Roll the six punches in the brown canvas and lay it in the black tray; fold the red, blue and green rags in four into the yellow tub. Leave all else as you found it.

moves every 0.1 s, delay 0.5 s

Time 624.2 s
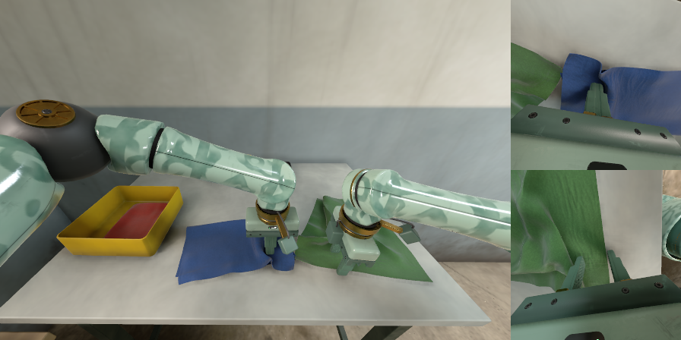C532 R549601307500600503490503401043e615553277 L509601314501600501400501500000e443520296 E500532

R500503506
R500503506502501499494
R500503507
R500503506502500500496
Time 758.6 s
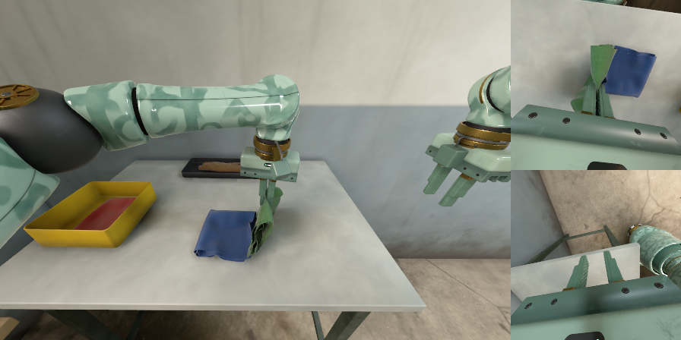C532 R599564320501600500500500400029e628530257 L506570323496600500401496515004e441516294 E500532

L497499500500499499500
L495499500
L491499501500498499500
L488499501500497498500
L484498502500497497500
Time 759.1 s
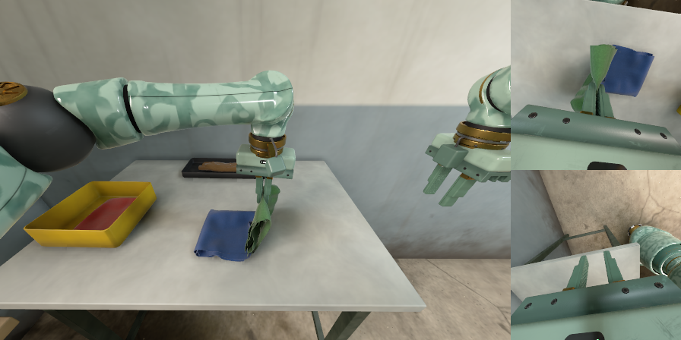C532 R599564320501600500500500400029e628530257 L504569324497600500401497514004e440516294 E500532

L483499502500496497500
L482500502500496497500
L482502502500497497500
L483504502499497497500
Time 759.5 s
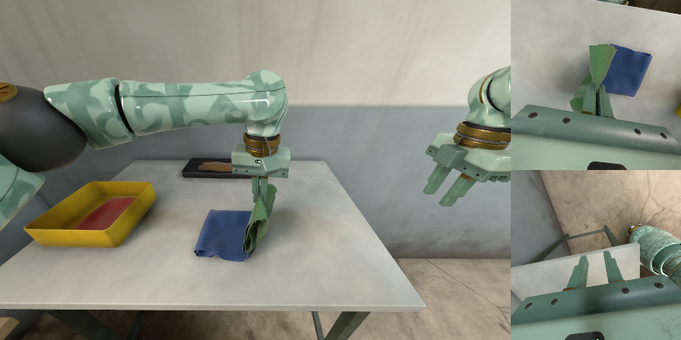C532 R599564320501600500500500400029e628530257 L502569324498600500401498512004e437516294 E500532

L484506502499497498500
L484507502500498498500
L484508502500498497500
L484509501500498497500
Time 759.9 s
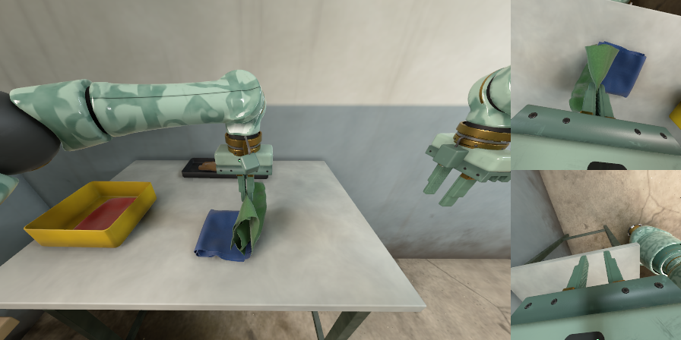C532 R599564320500600500500500400029e628530257 L494569325503600500400503507004e429517294 E500532

L485509501500498498500
L486510501500498498500
L486511501500499497500
L486512501500499497500
